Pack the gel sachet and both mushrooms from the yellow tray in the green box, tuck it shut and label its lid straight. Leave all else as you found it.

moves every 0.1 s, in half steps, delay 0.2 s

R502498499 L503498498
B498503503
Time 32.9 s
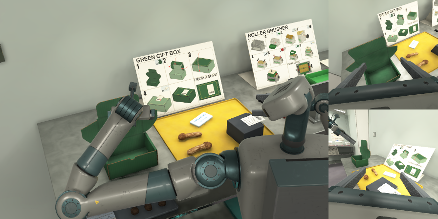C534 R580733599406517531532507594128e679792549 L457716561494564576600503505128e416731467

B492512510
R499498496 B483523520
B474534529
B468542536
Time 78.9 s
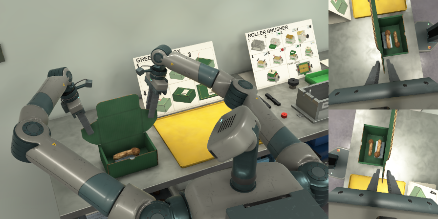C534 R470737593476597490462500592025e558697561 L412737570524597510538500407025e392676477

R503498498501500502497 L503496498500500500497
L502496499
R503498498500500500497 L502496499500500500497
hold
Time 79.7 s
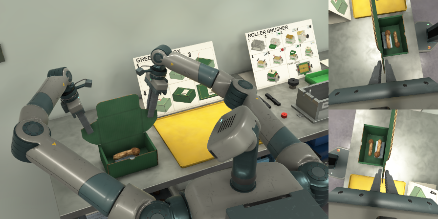C534 R470737593476597490462500593013e558697562 L411737570524596510538500407013e392676477

R503498498500500500497 L502498499500500500497
hold
R502498499501500502497 L503498498500500500497
hold
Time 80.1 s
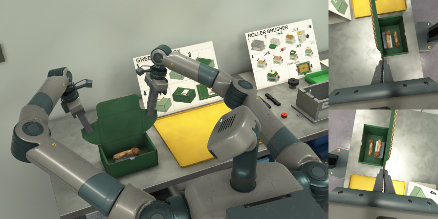C534 R470737593476597490462500593002e558697561 L411737570524596510538500407002e392676477

hold
R504498495500506500500 L505496497500494500500
R504498492501514502500 L507496495501488502500
R505498489501524502507 L509496492501476502507
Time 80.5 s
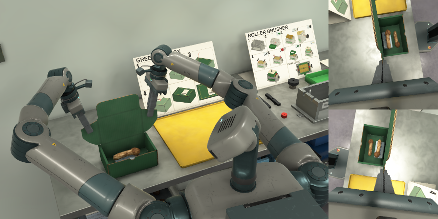C534 R470737593476597490463500593002e558697562 L411737569524596510538500408002e392676477

R506498484502534503500e524514513 L511496488503466501500
R505498482502542503500 L511498485503458501500
R505498479502546503500 L513498484503454501500
R504500481502548503500 L513498484503450501500
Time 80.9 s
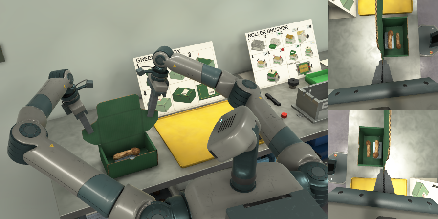C534 R470737592474597496479498598002e563698564 L412737568521596515553502415002e391674472

R504500481502550503500 L514498485504450499500
R502500479502550503500 L516498484504450499500
R501500480502550503500 L517498486504450499500
R501500480502550503500 L518498487504450499500
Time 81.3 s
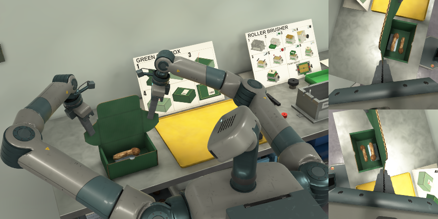C534 R471737589473596506508496600002e568699565 L414737566516596523575504434002e389671466

R499500481502550503500 L516498489504450499500
R499500481503548505500 L518498490504452499500e505484489
R497500482502548506500 L518498490504452499500
R497500482502548506500 L519498492506452498500
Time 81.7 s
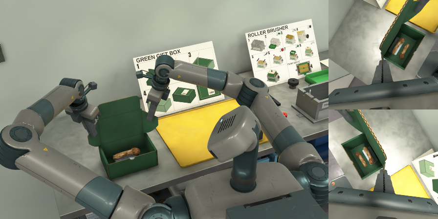C534 R470737586473595515536495593002e569698565 L416738564508595530591505458002e390668461

R496500483502548506500 L519500492505450497500
R494500485502548506500 L519498492505450497500
R494500485502550506500 L520498494505450497500
R493500486502550506500 L518498495505452497500
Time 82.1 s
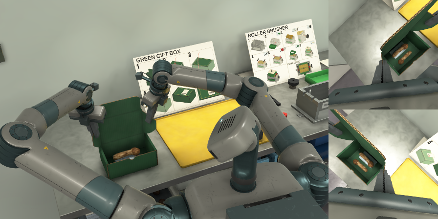C534 R469738583476594524561496579002e568696565 L419738563501594534599504486002e391664460

R493500486502550506500 L518500497505452497500e520476515
R493500486502548506500 L518500497505452497500e523476518
R493500486503548508500 L519500499507452495500e524476520
R493502486504544509500 L518500497508456497500e524474517
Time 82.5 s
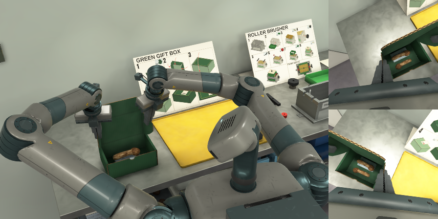C534 R468738581481593531581497558002e564695563 L421738562492593536599503515002e395659461

R495504486508540511500 L518502495512460499500e521476512
R497508482516528513500 L515506490519470504500
R502512479525518515500 L513510484527480508500
R507516478530510516500 L512514479532490512500
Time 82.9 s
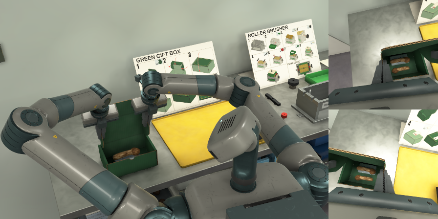C534 R466739579484589542593500536002e560694562 L424739562482589542592500539002e398654462

R510518476535504515500 L512518475535496512500
R511520478536502517500 L513520476536498514500
R512520479535500515500 L512520479534500513500
R510518483528500512500 L510516483527500511500
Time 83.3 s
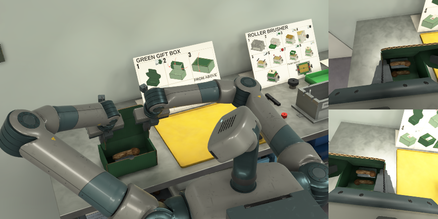C534 R467742575478579557594501534002e563695563 L425742559476579557591498541002e396655457

R508512487521500510500 L509510489520500508518
hold
hold
hold
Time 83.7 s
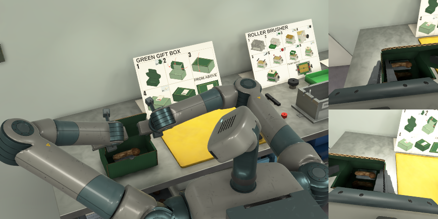C534 R468744573473568568594502534002e563697563 L426744556471568567591498541020e392661457

hold
L506490491
L509482482
L515466465
L514454454
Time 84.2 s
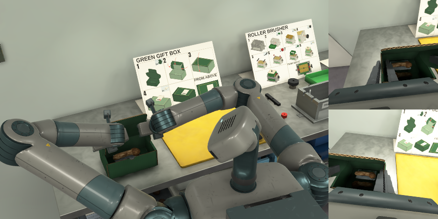C534 R468744573473568568594502534002e563697563 L427744555471568567591498541020e392660456

L498450448497502495500
L473456448493504490540
L439470455490506482540
R502500499501500502500 L414482464486506476540
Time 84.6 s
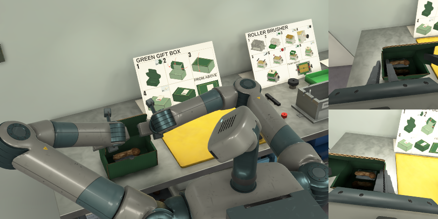C534 R468744573473568568594502534002e563697563 L427737549473569567591497541025e391659444

R502502499504500502500 L409490485482508471540
R503504498507500503500 L420494507481510469539
R505508497511500505500 L441496534480510468500
R505510494516500509500 L459496553478510464500
